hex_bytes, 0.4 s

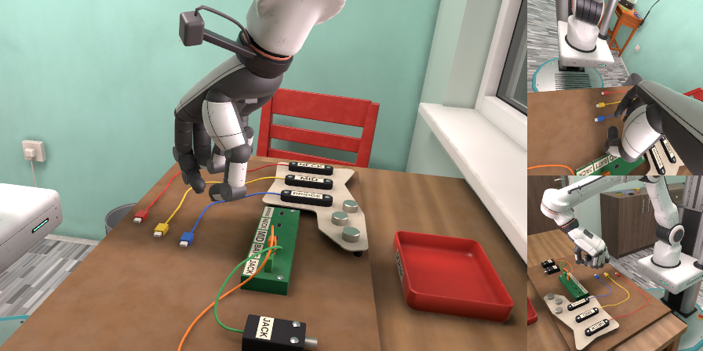R -57 258 515, 3 99 -15, -61 14 78, 11, tips 25 43 155, 25 90 157, 8 62 105, -14 57 93, -31 56 84. Base. Camera 1106, 2 40 92, 100 -6 0

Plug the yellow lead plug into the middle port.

89A9B781883D9484E7EB0800800800800800800800800800800800800800800800800800800
